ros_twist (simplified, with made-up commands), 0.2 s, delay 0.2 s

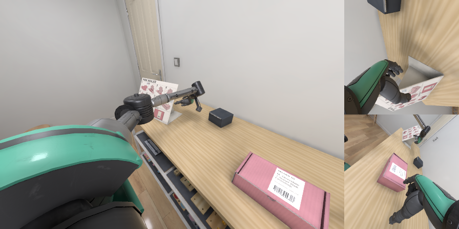R 482 -190 157, 12 3 -99, 18 98 5, 72, tips 15 -12 123, 15 106 124, 6 43 74, -10 40 66, -21 39 60. L 586 589 154, -35 82 -45, -88 -12 47, 66, tips 15 -7 125, 21 -87 126, 4 -88 125, -13 -88 122, -28 -90 109. Base. Head 49 28. Camera 98 69 509, 53 67 -52, 76 -65 -7

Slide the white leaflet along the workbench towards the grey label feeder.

right_twist: {linear: {x: 0.000, y: 0.000, z: 0.000}, angular: {x: 0.00, y: 0.00, z: 0.00}}
right_gripper: {position: 0.071}
right_thumb: {thumb_x: 0.000, thumb_y: 0.000, thumb_z: 0.000}
right_index: {index_x: 0.000, index_y: 0.000, index_z: 0.000}
right_middle: {middle_x: 0.000, middle_y: 0.000, middle_z: 0.000}
right_ring: {ring_x: 0.000, ring_y: 0.000, ring_z: 0.000}
right_little: {little_x: 0.000, little_y: 0.000, little_z: 0.000}
left_twist: {linear: {x: -0.010, y: 0.078, z: -0.003}, angular: {x: 0.00, y: 0.00, z: 0.00}}
left_gripper: {position: 0.061}
left_thumb: {thumb_x: 0.000, thumb_y: 0.000, thumb_z: 0.000}
left_index: {index_x: 0.000, index_y: 0.009, index_z: 0.000}
left_middle: {middle_x: 0.000, middle_y: 0.011, middle_z: 0.000}
left_ring: {ring_x: 0.000, ring_y: 0.000, ring_z: 0.000}
left_little: {little_x: 0.000, little_y: 0.000, little_z: 0.000}
cmd_vel: {linear: {x: 0.000, y: 0.000}, angular: {z: 0.00}}
head: {pan: 0.00, tilt: 0.00}
